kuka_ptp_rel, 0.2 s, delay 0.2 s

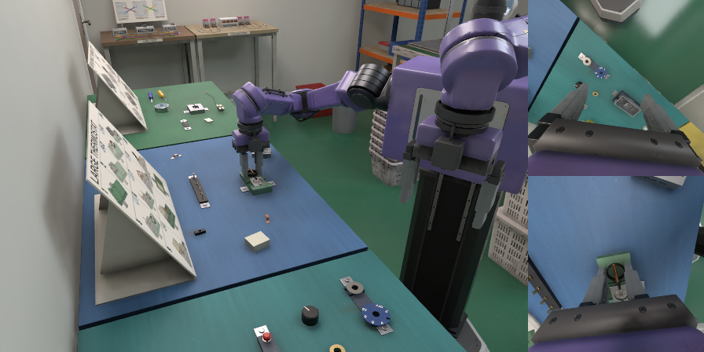R joints 144 121 47 127 -52 -141 8, 325 -461 877, 1 0 -100, -86 51 0, 31. L joints 147 8 36 74 6 -98 62, 540 101 1099, 0 0 -100, 0 100 0, 94. Torso joints 684. Camera 1083 216 1426, -67 -56 -49, -63 77 -2

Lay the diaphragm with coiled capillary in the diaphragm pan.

R: PTP_REL {A1 -0.04, A2 -0.04, A3 0.05, A4 0.02, A5 0.05, A6 -0.02, A7 0.03}
R: GRIP(46.1)
